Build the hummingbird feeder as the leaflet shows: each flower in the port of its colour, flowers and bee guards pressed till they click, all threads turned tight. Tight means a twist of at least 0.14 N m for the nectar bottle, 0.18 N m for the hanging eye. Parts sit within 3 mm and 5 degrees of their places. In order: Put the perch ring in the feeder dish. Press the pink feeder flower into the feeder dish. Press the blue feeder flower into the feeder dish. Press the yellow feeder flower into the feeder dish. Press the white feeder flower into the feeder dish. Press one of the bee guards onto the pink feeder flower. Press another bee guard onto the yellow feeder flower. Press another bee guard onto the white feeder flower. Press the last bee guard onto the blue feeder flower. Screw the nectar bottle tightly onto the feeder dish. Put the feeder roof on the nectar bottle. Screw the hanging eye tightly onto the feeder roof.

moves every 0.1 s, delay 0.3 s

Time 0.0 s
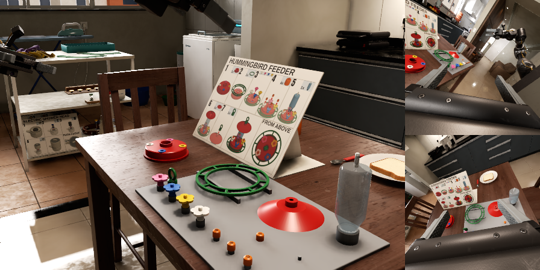C518 R501506416559549563563521425110e455489314 L390537506582507443448464422110e288574542

hold
R500498500 L500498500
R500493500e500493500 L500493500e500493500
R500485500e500485500 L500485500e500485500
R500478500e500478500 L499478500e500478500
R499472500e498473500 L499472500e501474502
R499472500e498473500 L500472500e502474502
R500475500e499475500 L500475500e501476501
R500478500e500478500 L500478500e500478500
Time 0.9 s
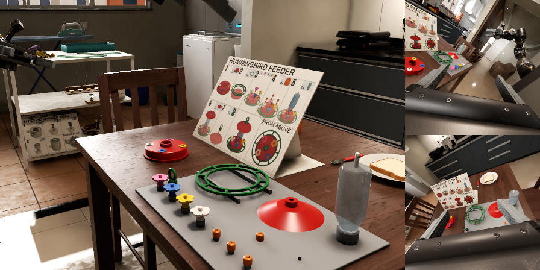C518 R501499416559549563563521425110e455481314 L390531506582507442448464422110e288566543

R500478500e500478500 L500478500e500478500
R500478500e500479500 L500478500e500478500
R500479500e500479500 L500479500e500479499
R500478500e500479500 L500478500e500478499
R500478500e500478500 L500478500e500478499
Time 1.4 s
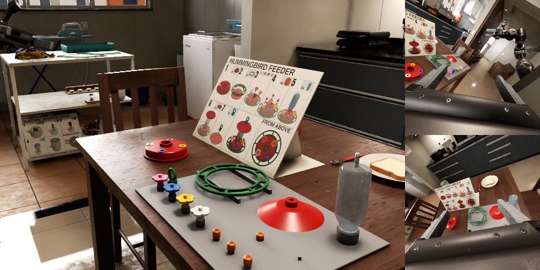C518 R501487416559550563563521425110e454469314 L390518506581507442448464422110e288555543

R500477500e500477500 L500477500e500477500
R500479500e501479500 L500479500e499478499
R499485500e503485500 L500485500e497483497
hold
R500499500
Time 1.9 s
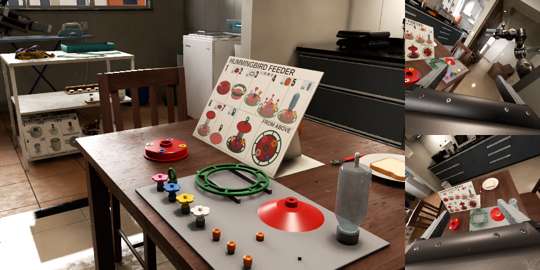C518 R501476416559549563563521425110e455458314 L390507506582507442448464422110e289544543

hold
hold
L499499500
hold
hold
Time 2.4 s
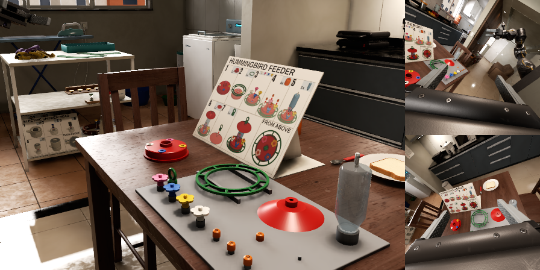C518 R501474416559550563563521425110e455457314 L390505506582507442448464422110e288542542

R501501500
R504504500501500502500
R506508499501500503500e502507499
R509511499502501504500e503509499
R511515500503501505500e504512499
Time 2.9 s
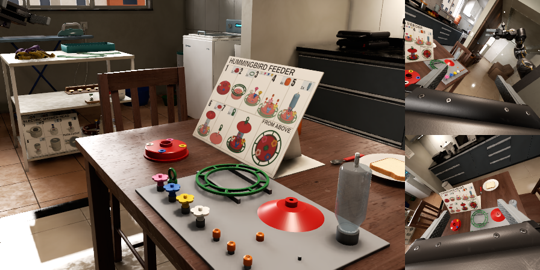C518 R501474416559550564563521425110e456457314 L390505506582507442448464422110e288542542

R513519501503500506500e507518500
R515524502503500506500e508521501
R516528504503500507500e509522502
R517532506504500508500e510524504
R517536508503500509500e511525504
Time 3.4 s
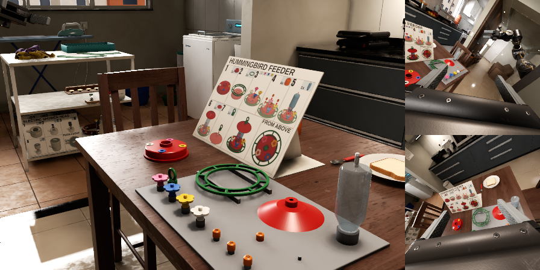C518 R507483416555552565560530426110e458465314 L390505506582507442448464422110e288542542

R517541510503500509500e513527508
R516545514503499509500e514529510
R515548518502498509500e515529513
R513552521501498508500
R510555524500498508500e516527520 Le501500500
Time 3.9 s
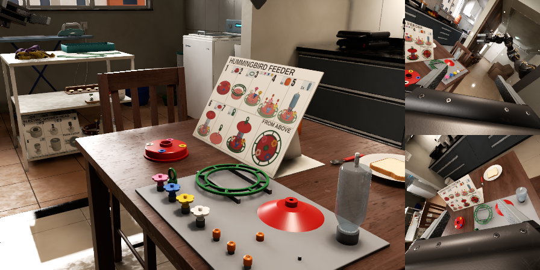C518 R515499420547556568555541428110e464478317 L390505506582507443448464422110e288542542

R507556527499497507500e517527523
R505554530498496506500e518523526
R502558530497495505500e516521527
R500557531496495503500e516518530
R498555529494495501500e515515531
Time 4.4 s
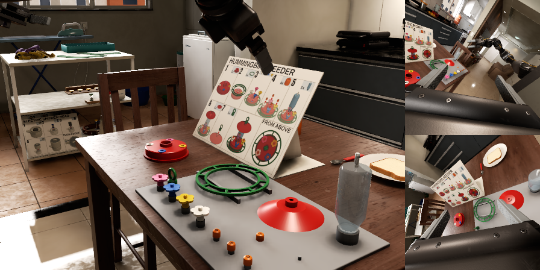C518 R520525432536561570552549430110e472491328 L390505506582507443448464422110e288542542

R497553528493494500500e515510533
R497550526492493499500e514507534
R498546523491493497500e513504534
R500542520491493495500e512500534
R502537517491493494500e510499532
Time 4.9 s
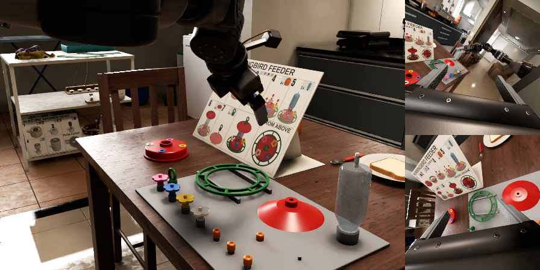C518 R520553447527569568557545432110e480498344 L390505506582507443448464422110e288542542

R504532513491494493500e509496532
R506528509491494492500e508493530
R509522506491494492500e506492526
R511517504491494492500e505493525
R512514502492495492500e504492523
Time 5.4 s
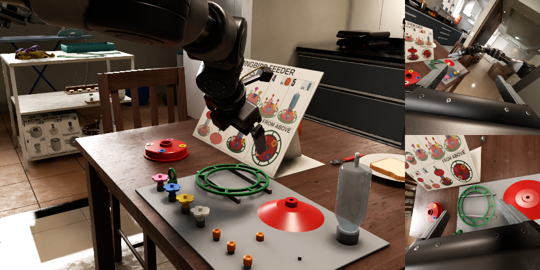C518 R521572456526576559569529433110e485497360 L390505506582507443448464422110e288542542

R512510501493495492500e503491519
R512506500494496492500e502492515
R511504499494497493500e502492515
R510502499495498495500e501494510
R508501499497498496500e501496508
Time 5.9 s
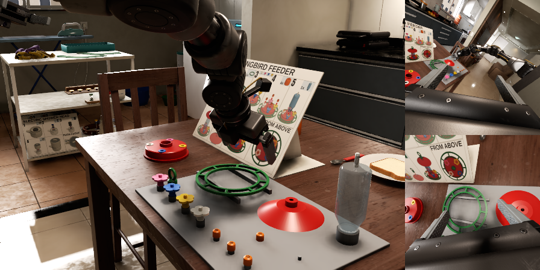C518 R527580457531580552578510438110e487493371 L390505506582507443448464422110e288542542

R505501499498499497500e500496504
hold
hold
hold
hold
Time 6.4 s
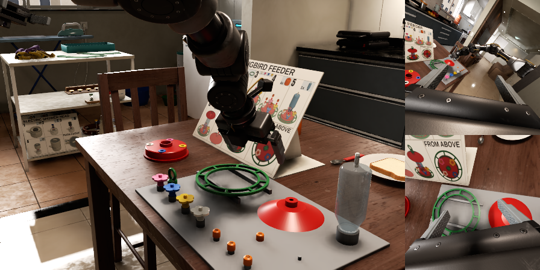C518 R531581457536580548580500440110e487491374 L390505506582507443448464422110e288541542

R500500500500500500460
R500499500500500500460
R500499500500500500460
R500499500500500500460
R500500500500500500460
R500500500500500500460
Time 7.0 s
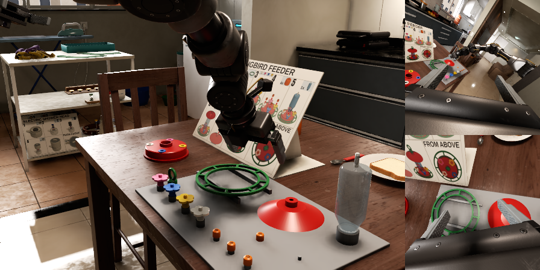C518 R531580457536580548580500440089e487491374 L390505506582507442448464422110e288541542

R499500500500500500460
R499500500500500500464
hold
hold
R502502500
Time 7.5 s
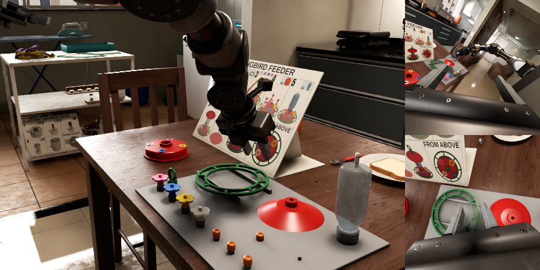C518 R531581457536580548580500440024e487491374 L390505506582507442448464422110e288541542

R505510501
R509519503
R512529504500500501500
R512534504
R507535502
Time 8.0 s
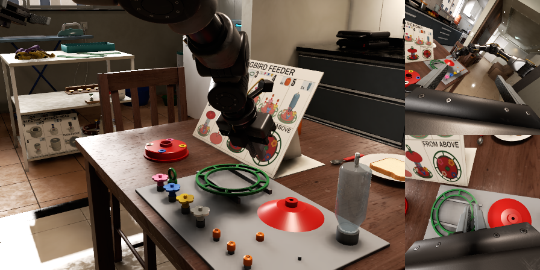C518 R532584457536580548580500440010e487493376 L390505506582507443448464422110e288541542

R502531500
R499523500
R500516499
hold
R500502500
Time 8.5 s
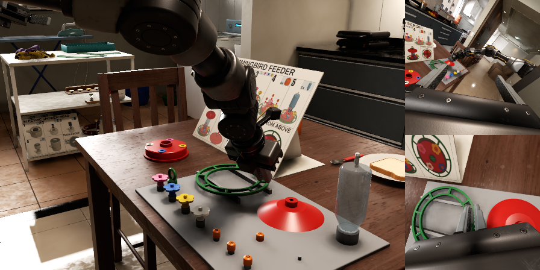C518 R536600458535581548580501440010e485504384 L390505506582507443448464422110e288541542

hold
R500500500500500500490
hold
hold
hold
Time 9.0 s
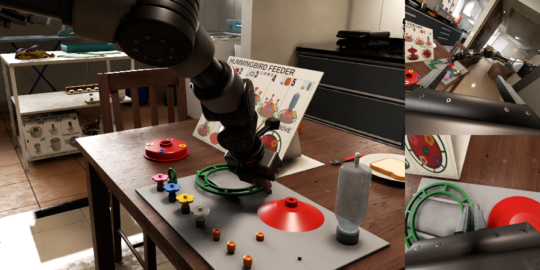C518 R536602458535581548580501440005e485505384 L390505506582507442448464422110e288541542

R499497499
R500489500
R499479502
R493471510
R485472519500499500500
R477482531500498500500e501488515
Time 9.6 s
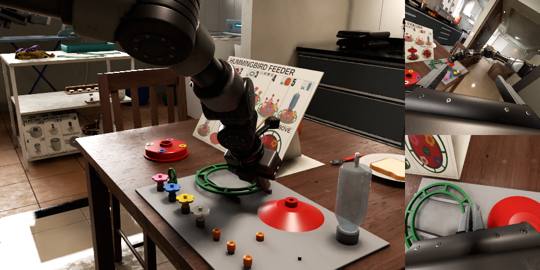C518 R536599458535581548580500440004e486503383 L390505506582507442448464422110e288541542

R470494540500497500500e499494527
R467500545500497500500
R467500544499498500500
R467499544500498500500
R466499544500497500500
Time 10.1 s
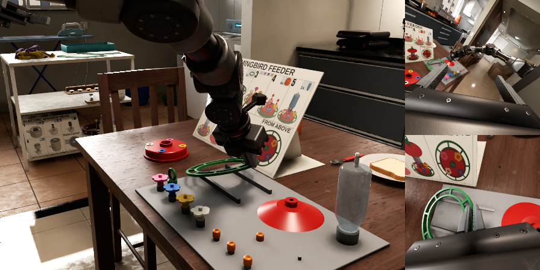C518 R526590472534580549582500443005e486498391 L390505506582507443448464422110e288541542

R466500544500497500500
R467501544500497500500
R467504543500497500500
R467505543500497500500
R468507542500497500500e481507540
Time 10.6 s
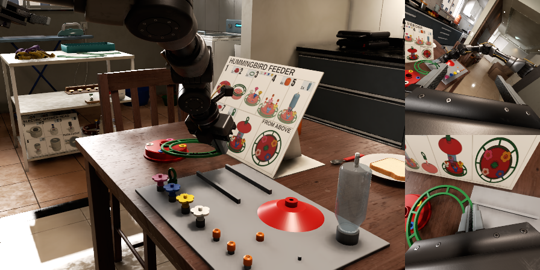C518 R509590493532580550584500446004e481500408 L390505506582507442448464422110e288541542

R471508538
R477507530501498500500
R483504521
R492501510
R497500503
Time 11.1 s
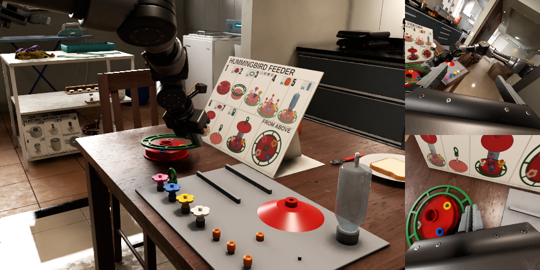C518 R494594513530581551586500450004e473504426 L390505506582507443448464422110e288541542

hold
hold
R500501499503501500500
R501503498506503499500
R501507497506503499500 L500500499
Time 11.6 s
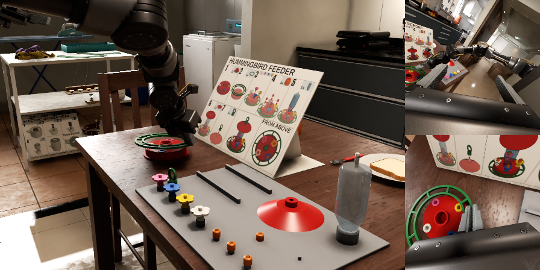C518 R491594517529580552587500451004e471505428 L390505506582507442448464422110e288541542

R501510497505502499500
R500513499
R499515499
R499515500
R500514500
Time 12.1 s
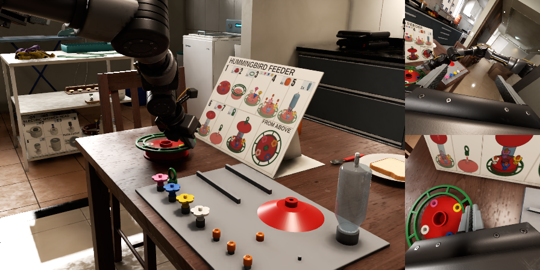C518 R491598516532576557585503448004e472510425 L390505506582507442448464422110e288541541

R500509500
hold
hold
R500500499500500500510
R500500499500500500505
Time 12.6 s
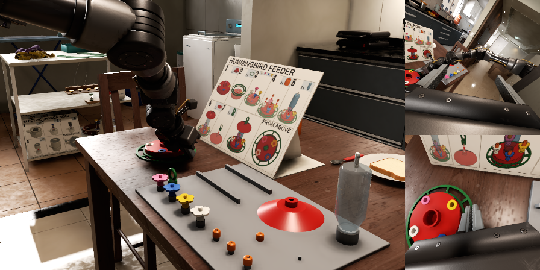C518 R491604517532575557585503448004e470513426 L390505506582507442448464422110e288541541

hold
hold
hold
hold
R500498500
R500489500
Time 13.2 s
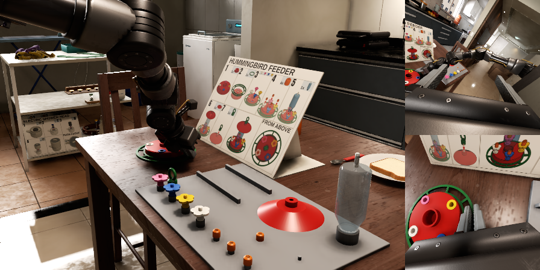C518 R491604516532575557585503448008e470513425 L390505506582507442448464422110e288541541

R500477499500501500538
R498464495500502500500
R495461487499503501500
R491471470498507501500e516476480
R487488453497511501500e515484475
R484499443496513501500
